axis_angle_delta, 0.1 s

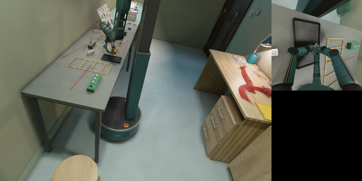R 141 -189 881, -22 54 -81, 59 74 33, 11, tips 0 -18 152, 5 3 151, -16 9 152. Base. Camera 110 1286 1620, -15 -77 -62, -98 6 16

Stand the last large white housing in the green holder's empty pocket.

position: 3.9 -1.7 1.4; rotation: -0.74 -0.57 -0.35 14.1; gripper: 0.0; thumb: 0.0 0.6 -0.3; index: -0.2 -0.1 -0.1; middle: 0.7 -0.5 -0.4
base: 0.0 0.0 0.0
